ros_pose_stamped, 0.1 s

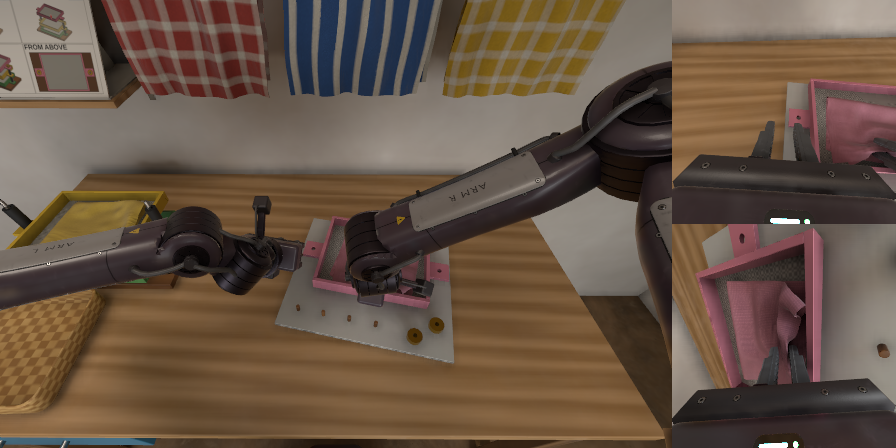R 496 -83 36, 52 -11 -85, -83 18 -53, 14. L 532 104 103, 73 -16 -67, -21 -98 0, 26. Base. Head 0 47. Camera 135 1 595, 68 0 -73, 0 -100 0
right_pose: {position: {x: 0.4957, y: -0.0833, z: 0.0361}, orientation: {x: -0.602, y: 0.749, z: -0.215, w: 0.172}}
right_gripper: {position: 0.0144}
left_pose: {position: {x: 0.5317, y: 0.1039, z: 0.1032}, orientation: {x: 0.908, y: -0.099, z: 0.404, w: 0.041}}
left_gripper: {position: 0.0257}
base: {forward: 0.0000, left: 0.0000, turn_left: 0.000}
head: {pan: -0.001, tilt: 0.820}

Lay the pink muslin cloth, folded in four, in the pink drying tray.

right_pose: {position: {x: 0.4923, y: -0.0837, z: 0.0414}, orientation: {x: -0.602, y: 0.749, z: -0.215, w: 0.172}}
left_pose: {position: {x: 0.5317, y: 0.1040, z: 0.1032}, orientation: {x: 0.908, y: -0.099, z: 0.404, w: 0.041}}
base: {forward: 0.0000, left: 0.0002, turn_left: 0.000}
